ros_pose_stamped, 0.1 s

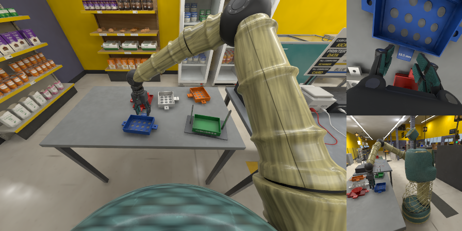R 690 189 51, -1 0 -100, 16 99 0, 58. Base. Head -1 45. Camera 132 -1 567, 71 -1 -71, -1 -100 0
pose: {position: {x: 0.6896, y: 0.1892, z: 0.0514}, orientation: {x: -0.078, y: -0.997, z: 0.001, w: 0.004}}
gripper: {position: 0.0575}
base: {forward: 0.0000, left: 0.0000, turn_left: 0.000}
head: {pan: -0.009, tilt: 0.784}

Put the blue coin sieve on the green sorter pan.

pose: {position: {x: 0.6890, y: 0.1891, z: 0.0462}, orientation: {x: -0.078, y: -0.997, z: 0.001, w: 0.003}}
gripper: {position: 0.0571}
head: {pan: -0.007, tilt: 0.784}
